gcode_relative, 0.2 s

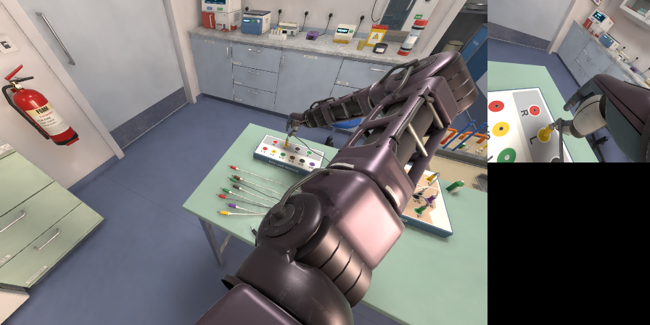R 263 -660 955, 22 -1 -98, 69 -70 16, 9, tips 12 24 105, 13 54 105, 5 36 62, -8 34 55, -18 33 50. Base. Head -56 48. Camera 93 -70 1412, 37 -56 -74, -83 -55 0

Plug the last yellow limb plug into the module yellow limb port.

G91 G1 X2.0 Y-2.1 Z6.4 A-5.3 B-1.0 C-0.4 S7.7
